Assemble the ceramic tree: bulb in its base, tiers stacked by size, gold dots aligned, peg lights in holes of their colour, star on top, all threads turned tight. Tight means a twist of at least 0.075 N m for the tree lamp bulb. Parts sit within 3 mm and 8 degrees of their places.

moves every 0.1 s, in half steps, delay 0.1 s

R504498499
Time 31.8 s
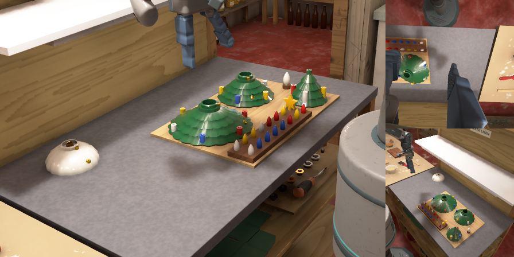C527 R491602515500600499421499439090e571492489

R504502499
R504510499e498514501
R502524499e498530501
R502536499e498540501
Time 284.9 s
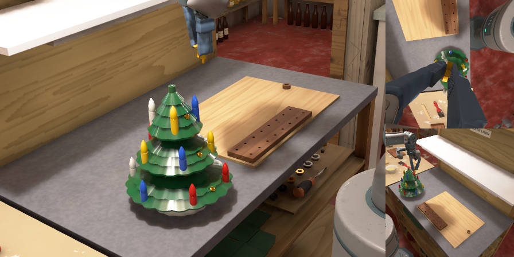C527 R495597522500600501554501416009e582526486

R438486417498466501500
R450502434498472501500
R468518458498482501500
R484526476498490501500
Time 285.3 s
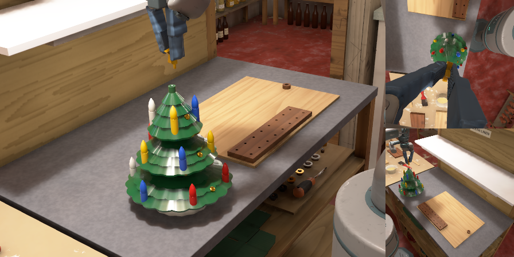C527 R483595507501600501571500429009e575528485

R495520491
R501506497
hold
hold
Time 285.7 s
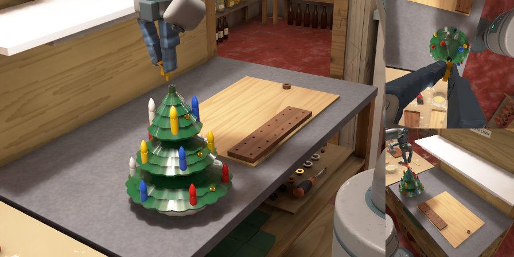C527 R480599504500600500574500432009e573528485

hold
R502498499
hold
R506498500
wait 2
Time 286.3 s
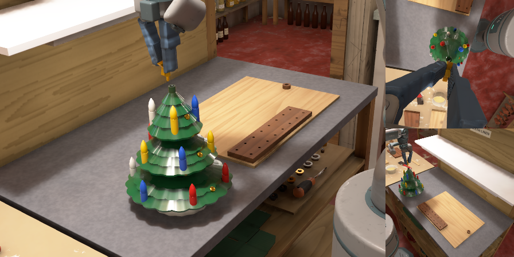C527 R481599504500600500574500432009e573528485

R503498501
hold
hold
hold
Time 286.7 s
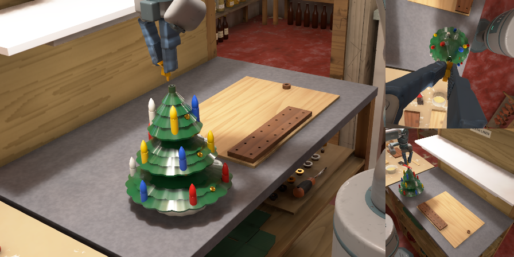C527 R481600504500600500574500432009e573528485

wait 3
R509504503
R513512507
R510518505
R507520502
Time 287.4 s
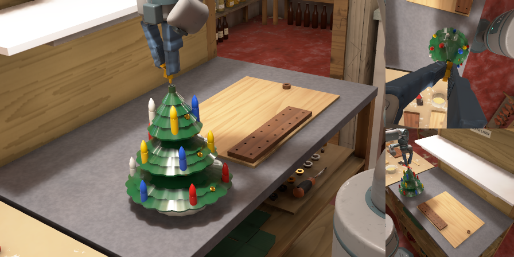C527 R482602505500600500574500432009e574528485

R504518501
R504514501
hold
hold
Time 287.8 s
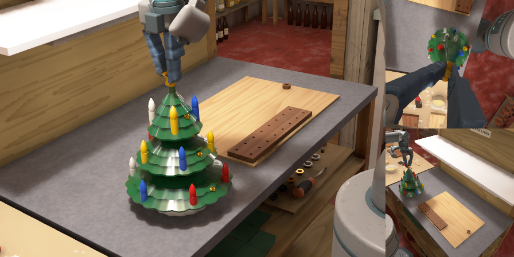C527 R482606505501600500574500432009e574528485

hold
R504498499501500502513
hold
hold
hold
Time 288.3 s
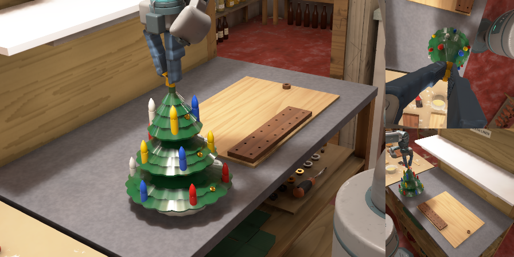C527 R482606505500600500574501432014e575528485

hold
hold
R504492499
R504482499
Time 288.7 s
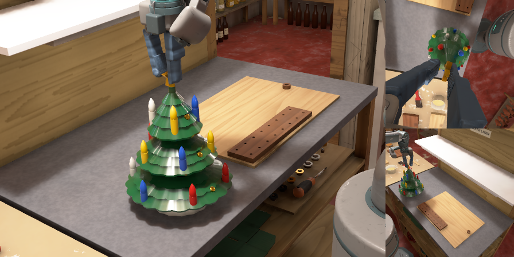C527 R482606505500600500574500432022e575528485

R504466499
R504450499
R510442497500500500538
R518444497
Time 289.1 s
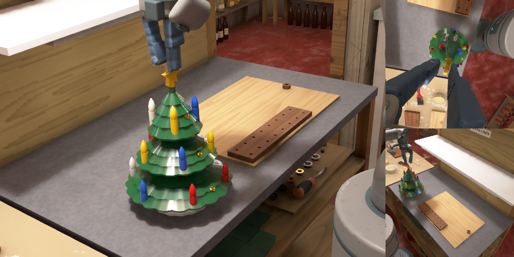C527 R483596505500600500574501432022e576527484

R537452492
R566460483
R587468477
R595478476
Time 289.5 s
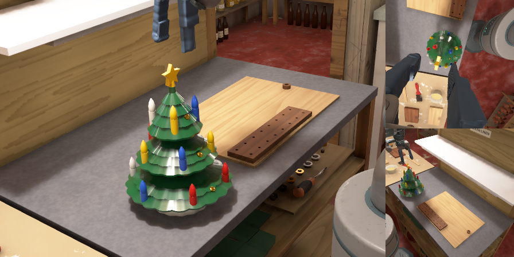C527 R495588501499600500574501432060e589525482

R582490481
R560496485
R537498491
R517498495
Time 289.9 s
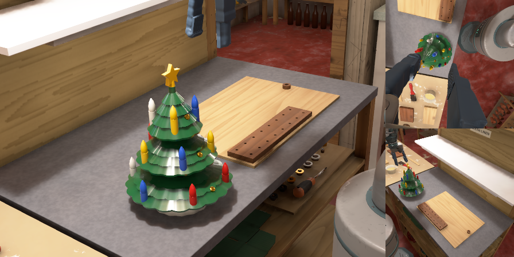C527 R509586498499600501574501432060e602524479

R508500498
hold
hold
hold
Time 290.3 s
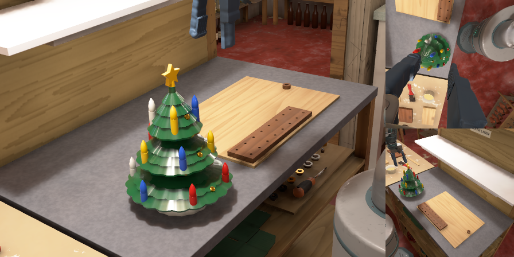C527 R509587498500600500574500432060e602524479

hold
hold
hold
hold
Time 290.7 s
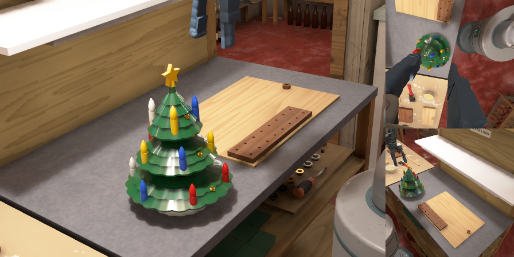C527 R509587498500600500574500432060e602524479

hold
hold
hold
hold
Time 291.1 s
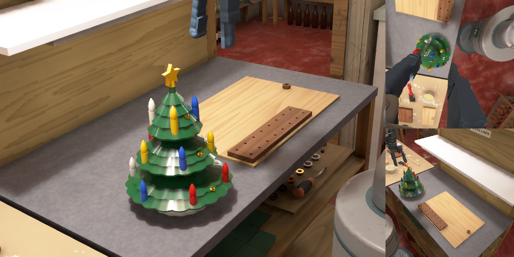C527 R509587498500600500574500432060e602524479

done
